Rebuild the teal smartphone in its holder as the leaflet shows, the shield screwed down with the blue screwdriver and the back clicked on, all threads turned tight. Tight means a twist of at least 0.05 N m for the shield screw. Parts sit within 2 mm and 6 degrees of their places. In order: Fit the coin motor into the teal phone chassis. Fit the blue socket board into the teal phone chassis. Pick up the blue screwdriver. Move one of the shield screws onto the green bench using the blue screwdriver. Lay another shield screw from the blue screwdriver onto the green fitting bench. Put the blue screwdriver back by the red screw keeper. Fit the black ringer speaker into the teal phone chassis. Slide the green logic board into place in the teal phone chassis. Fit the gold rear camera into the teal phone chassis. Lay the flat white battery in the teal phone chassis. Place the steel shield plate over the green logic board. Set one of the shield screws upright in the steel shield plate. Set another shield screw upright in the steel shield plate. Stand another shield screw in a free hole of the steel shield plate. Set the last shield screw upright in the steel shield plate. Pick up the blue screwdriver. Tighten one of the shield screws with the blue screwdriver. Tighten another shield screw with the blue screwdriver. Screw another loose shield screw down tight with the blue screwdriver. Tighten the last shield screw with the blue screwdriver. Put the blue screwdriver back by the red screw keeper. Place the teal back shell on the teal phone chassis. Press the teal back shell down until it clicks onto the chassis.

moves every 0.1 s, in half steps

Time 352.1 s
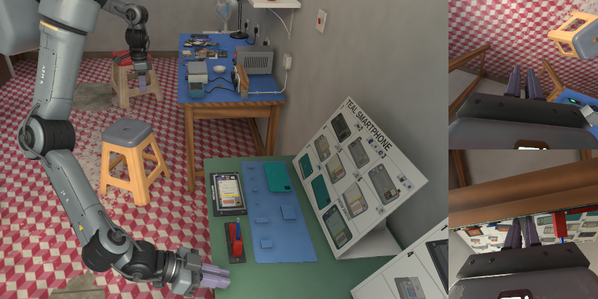C535 R508679365590544509490500599013e404605404 L420651566500600500469500595015e355554580

R500498500
R504486501
R510476499
R529476499
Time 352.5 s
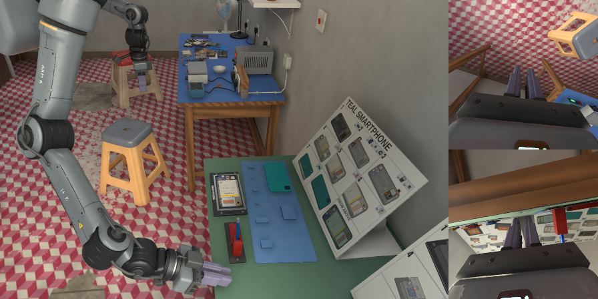C535 R510676365589544509490500599013e404605404 L420651566500600500469500595015e355554580

R546484497499500503500
R552494497499500515500
R547502496496500533500
R539512495494500551500
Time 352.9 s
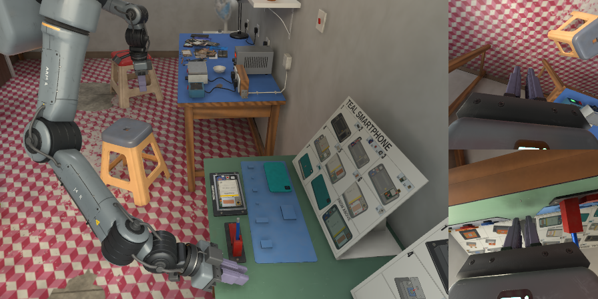C535 R520675364583555509490500599013e409605401 L420651566500600500469500595015e355554580

R532518495493500560500
R524514496493500553500
R516510497495500542500
R506508498498500526500
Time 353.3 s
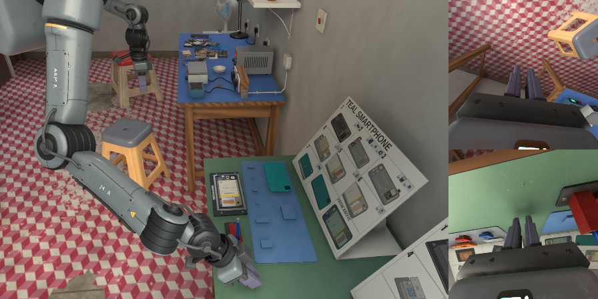C535 R525678363556582506490500599013e421603393 L420651566500600500469500595015e355554580

hold
hold
hold
hold
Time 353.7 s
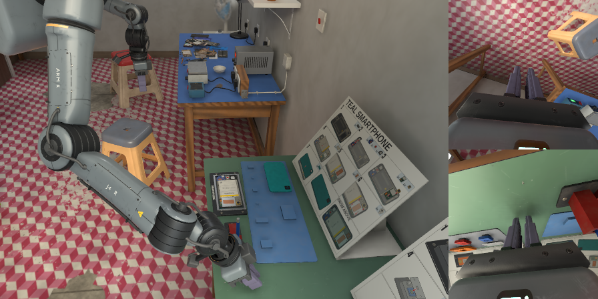C535 R526678363553585506489500599013e423602391 L420651566500600500469500595015e355554580

hold
R484504503498500518497
R464506506497500539500
R451504506495500554500
